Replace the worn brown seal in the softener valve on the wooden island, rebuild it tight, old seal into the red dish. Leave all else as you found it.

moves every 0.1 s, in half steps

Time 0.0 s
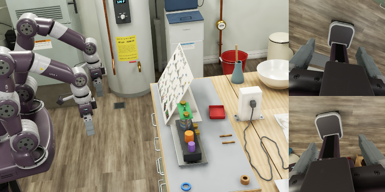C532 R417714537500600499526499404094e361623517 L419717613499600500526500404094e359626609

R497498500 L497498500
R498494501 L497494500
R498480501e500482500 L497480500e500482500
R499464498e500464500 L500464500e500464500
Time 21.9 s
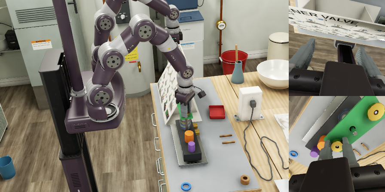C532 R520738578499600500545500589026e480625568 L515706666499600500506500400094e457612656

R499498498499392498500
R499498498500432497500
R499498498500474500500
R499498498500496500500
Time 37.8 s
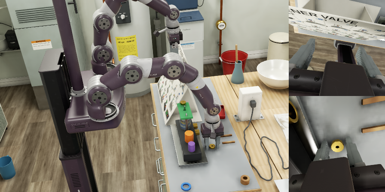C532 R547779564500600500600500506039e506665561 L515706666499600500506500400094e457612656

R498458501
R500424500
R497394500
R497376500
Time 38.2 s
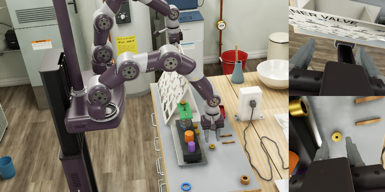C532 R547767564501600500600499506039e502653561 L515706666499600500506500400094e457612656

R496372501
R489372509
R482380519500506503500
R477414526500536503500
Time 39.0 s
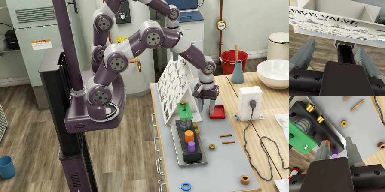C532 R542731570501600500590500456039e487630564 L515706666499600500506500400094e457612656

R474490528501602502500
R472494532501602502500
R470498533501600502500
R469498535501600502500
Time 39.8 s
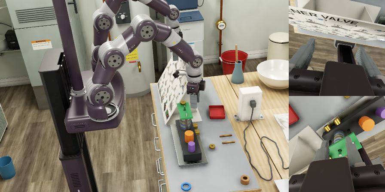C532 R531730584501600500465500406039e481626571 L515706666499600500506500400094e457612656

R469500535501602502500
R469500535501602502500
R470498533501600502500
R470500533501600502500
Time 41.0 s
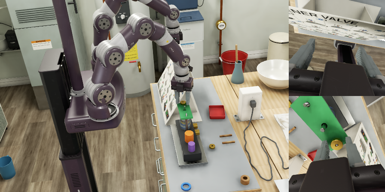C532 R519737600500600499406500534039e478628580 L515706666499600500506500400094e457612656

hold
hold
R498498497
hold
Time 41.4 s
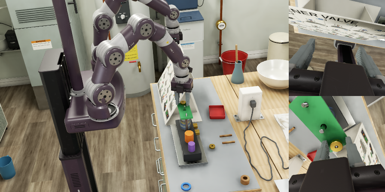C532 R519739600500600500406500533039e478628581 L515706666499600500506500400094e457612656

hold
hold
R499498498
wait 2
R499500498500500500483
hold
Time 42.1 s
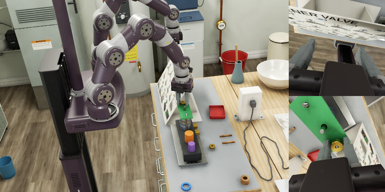C532 R519739600500600500406500533025e478628580 L515706666499600500506500400094e457612656

hold
hold
R496498498502494499500
R496498498500456500496
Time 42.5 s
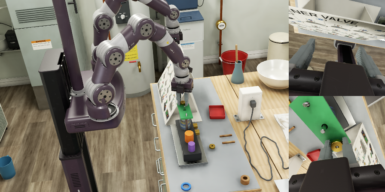C532 R519739600500600500405500532026e478628580 L515706666499600500506500400094e457612656

R496498498500414500500
R496498498500392500500
R496498498499390498500
R496498498499390498500
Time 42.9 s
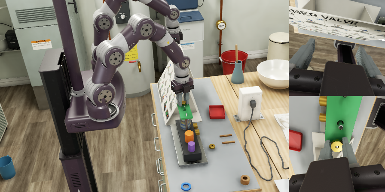C532 R519739600500600500411500454026e478628580 L515706666499600500506500400094e457612656

R496498498500390500500
R496498498500390500500
R496498498500390500500
R496498498499390498500
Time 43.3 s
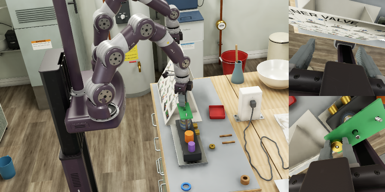C532 R519739600500600500471500404026e478628580 L515706666499600500506500400094e457612656

R496498498499390498500
R496498498499390498500
R496498498500390500500
R496498498499390498500
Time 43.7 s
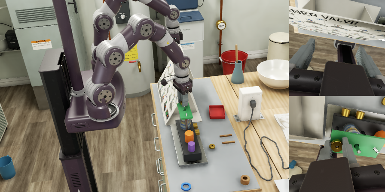C532 R519739600500600501549500413026e478628580 L515706666499600500506500400094e457612656

R495498497499390498500
R495498497497390500500
R496498495497390500500
R496498495499390498500
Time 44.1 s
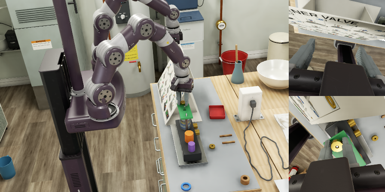C532 R519739600500600500597500475026e478628580 L515706666499600500506500400094e457612656

R498498497499390498500
R498498497499390498500
R498498497499388498500
R498498497499390498500
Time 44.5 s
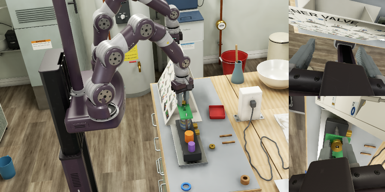C532 R519739600500600500585500552026e478628580 L515706666499600500506500400094e457612656

R498498497499390498500e504494502 Le503502500
R498498497499390498500
R498498497499388498500
R498498497500390497500
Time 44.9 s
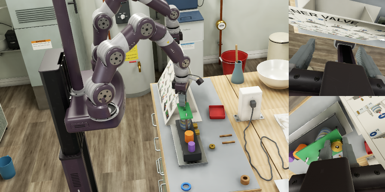C532 R519739600500600500531500595026e479628581 L515706666499600500506500400094e457612656

R498498497500398497500
R498498497500434500500
hold
R498498497500496500500
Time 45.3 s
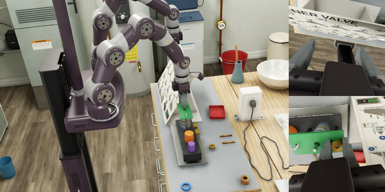C532 R519739600500600500482500598026e479628580 L515706666499600500506500400094e457612656

hold
R498498497500500500510
R498498497500506500509
R499498498500516500500
R497498500500552500500
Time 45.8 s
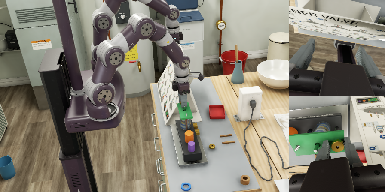C532 R519739600500600500487500599035e479628580 L515706666499600500506500400094e457612656

R498498501500590500500
R499498498500610500500
R499498498500614500500
R499498498500614500500
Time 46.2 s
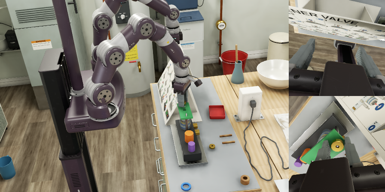C532 R519739600500600500556500583035e479628580 L515706666499600500506500400094e457612656

R497498500500614500500
R497500500501614502500
R497500500503614500500
R498498497500614500500
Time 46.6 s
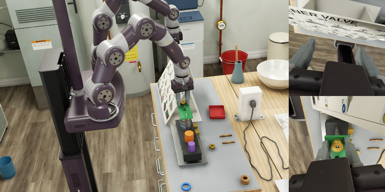C532 R519739600500600500597500524035e479628580 L515706666499600500506500400094e457612656

R498498497500614500500
R499498498500614500500
R497498500501614502500
R497498500501614502500
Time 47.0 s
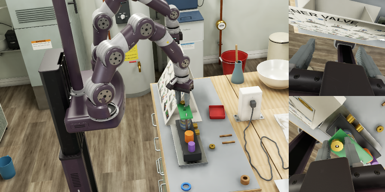C532 R519739600500600500577500436035e479628580 L515706666499600500506500400094e457612656

R499498498501614502500
R499498498500614500500
R499498498500614500500
R497498500500614500500
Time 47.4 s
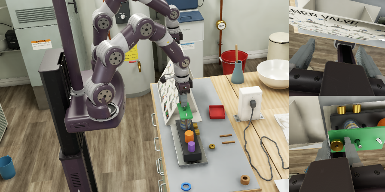C532 R519739600500600500515500401035e479628581 L515706666499600500506500400094e457612656

R497498500503614500500
R499500498502614499500
R498500497500614500500
R497498500501614502500
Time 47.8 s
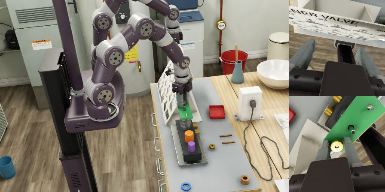C532 R519739600500600500430500429035e479628580 L515706666499600500506500400094e457612656

R497498500501614502500
R499498498500614500500
R499498498500614500500
R499498498502614499500
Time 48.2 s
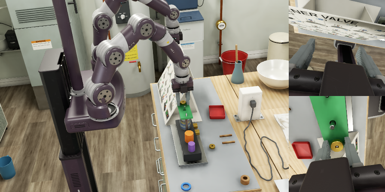C532 R519739600500600500400500494035e479628580 L515706666499600500506500400094e457612656

R498498497502608499500
R496498498500570500500
R497498500500530500488
R497500500500504500500
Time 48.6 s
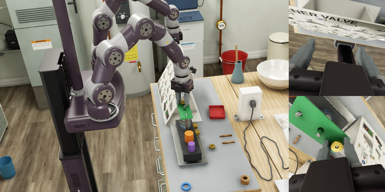C532 R519739600500600500416500554032e478628580 L515706666499600500506500400094e457612656

R497500500500488500500
R497500500500448500500
R497500500500408500496
R497500500500390500500
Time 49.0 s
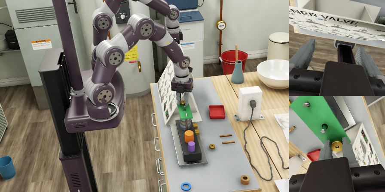C532 R519738600500600500405500532026e478628580 L515706666499600500506500400094e457612656

R497500500499386498500
R497500500499386498500
R497500500500384500500
R497500500500384500500
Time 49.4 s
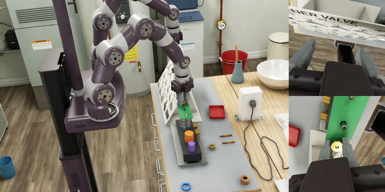C532 R519738600500600500412500452026e478628580 L515706666499600500506500400094e457612656

R496500498500384500500
R496500498500386500500
R496500498499386498500
R496500498499384498500
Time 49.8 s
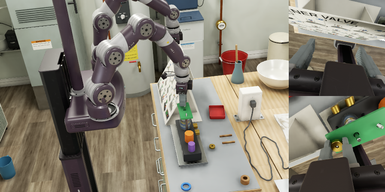C532 R519738600500600500488500401026e478628580 L515706666499600500506500400094e457612656

R496500498499386498500
R496500498500386500500
R496500498497386500500
R496500498497384500500
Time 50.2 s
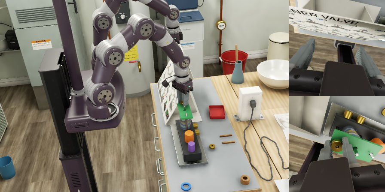C532 R519738600500600500565500424026e478628580 L515706666499600500506500400094e457612656

R496500498499384498500
R496500498500384500500
R498500497499386498500
R498500497499386498500
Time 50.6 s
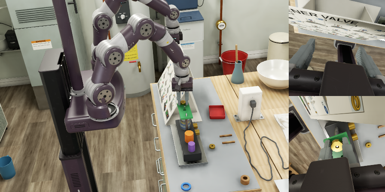C532 R519738600500600500600500497026e478628580 L515706666499600500506500400094e457612656

R498500497499384498500
R498500497499384498500
R498500497499386498500
R498500497499386498500
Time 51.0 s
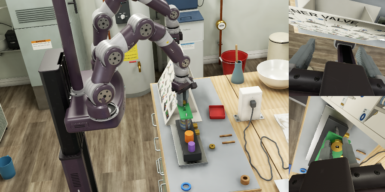C532 R519738600500600500569500573026e478628580 L515706666499600500506500400094e457612656

R498500497499386498500
R498500497499384498500
R499500498499392498500
R499500498500432500500
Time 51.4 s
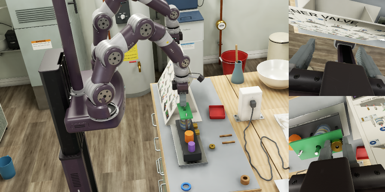C532 R519738600500600500494500600026e478628580 L515706666499600500506500400094e457613656

R499500498500474500500
hold
hold
R499498498500504500510
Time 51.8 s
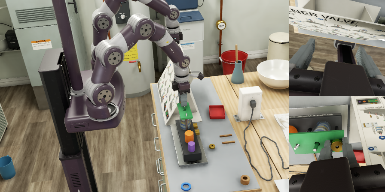C532 R519738600500600500482500598026e478628580 L515706666499600500506500400094e457613656

R499498498500516500509
R499498498502554499500
R496498498502592499500
R496498498500610500500
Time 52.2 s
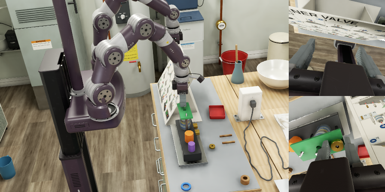C532 R519738600501600500518500598035e478628580 L515706666499600500506500400094e457612656

R499498498501614502500
R499498498501614502500
R499498498501614502500
R497498500500614500500
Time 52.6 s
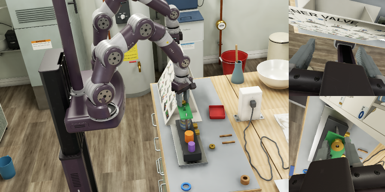C532 R519738600500600500585500553035e478628580 L515706666499600500506500400094e457612656

R497498500500614500500
R496498498501612502500
R499500498501614502500
R499500498501614502500
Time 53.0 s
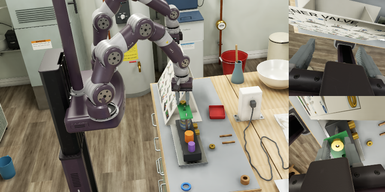C532 R519738600500600500596500473035e478628580 L515706666499600500506500400094e457612656

R499498498500614500500
R499498498500612500500
R497498500501614502500e507496502 Le500502500
R496498498501614502500
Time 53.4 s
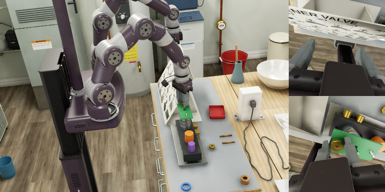C532 R519738600500600500545500411035e478628580 L515706666499600500506500400094e457613656

R499498498501614502500
R499500498500614500500
R499498498500614500500
R497498500502614499500
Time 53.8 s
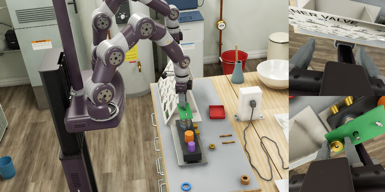C532 R519738600500600500464500407035e479627581 L515706666499600500506500400094e457613656

R497498500503614500500
R496498498501614502500
R499498498501614502500
R499498498500612500500
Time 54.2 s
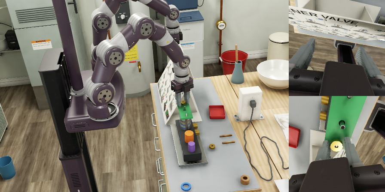C532 R519738600500600500407500464035e479627580 L515706666499600500506500400094e457613656

R499500498500614500500
R497498500500614500500
R497498500500608500500
R499498498500570500500
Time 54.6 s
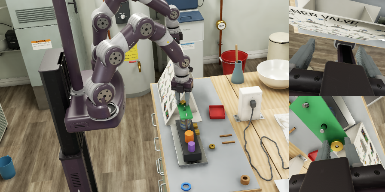C532 R519738600500600500410500543035e478627580 L515706666499600500506500400094e457613656

R499500498500530500488
R499498498502504499500
R497498500502488499500
R497498500500448500500
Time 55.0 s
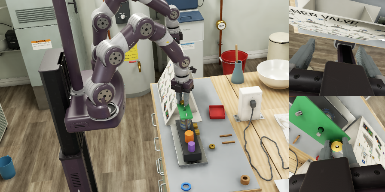C532 R519738600500600500415500553026e479627580 L515706666499600500506500400094e457613656

R496498498499408498495
R496498498499388498500
R496498498499386498500
R496498498499386498500
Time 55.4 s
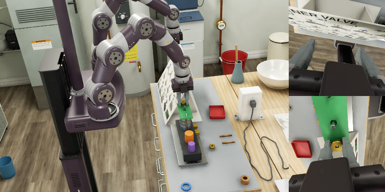C532 R519738600500600500402500481025e478627580 L515706666499600500506500400094e457613656

R496498498500386500500
R496498498500386500500
R496498498500386500500
R496498498499384498500
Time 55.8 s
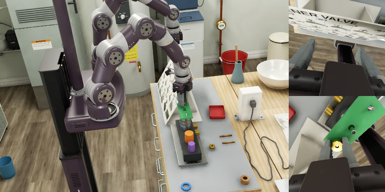C532 R519738600500600500448500415025e478627580 L515706666499600500506500400094e457613656

R496498498499384498500
R496498498500386500500
R496498498500386500500
R496498498499384498500
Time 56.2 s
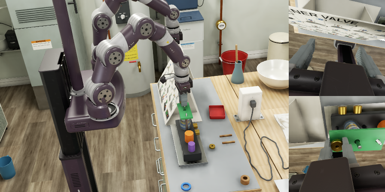C532 R519738600500600500518500402025e478627580 L515706666499600500506500400094e457613656

R496498498499384498500
R496498498499386498500
R496498498499386498500
R496498498499386498500
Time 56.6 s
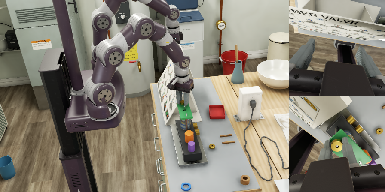C532 R519738600500600501590500457025e478628580 L515706666499600500506500400094e457613656

R498498497499384498500
R498498497499384498500
R498498497498386497500
R498498497498386497500
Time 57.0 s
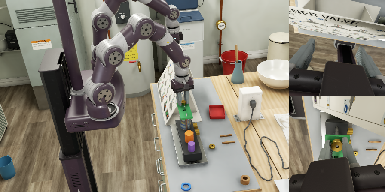C532 R519738600499600500596500529025e478628580 L515706666499600500506500400094e457613656

R498498497500386497500
R498498497502386499500
R498498497499386498500
R498498497499384498500
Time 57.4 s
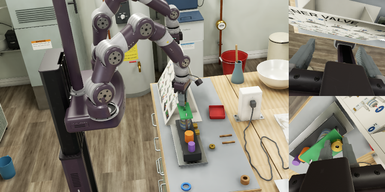C532 R519738600500600500533500594025e478628580 L515706666499600500506500400094e457613656

R498498497500392500500
R498498497500432500500
hold
hold
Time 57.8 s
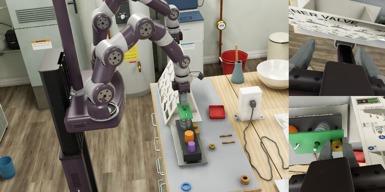C532 R519738600500600500482500598025e478628580 L515706666499600500506500400094e457613656

hold
R499498498500504500510
R497498500500516500509
R497498500500552500500
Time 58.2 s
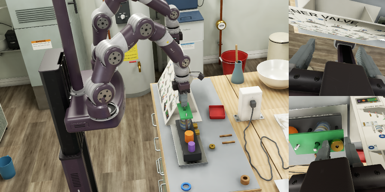C532 R519738600500600500487500599034e478628580 L515706666499600500506500400094e457613656

R499498498500590500500
R499498498500610500500
R499498498500614500500
R497498500500614500500
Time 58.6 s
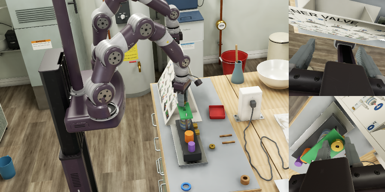C532 R519738600500600500556500583034e478628580 L515706666499600500506500400094e457613656

R497498500500614500500
R497498500500614500500
R499498498503614500500
R498500497503614500500
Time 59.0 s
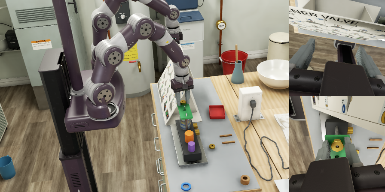C532 R519738600500600500599500514034e478628580 L515706666499600500506500400094e457613656

R498500497501614502500
R499498498498614501500
R497498500500614500500
R497498500500614500500
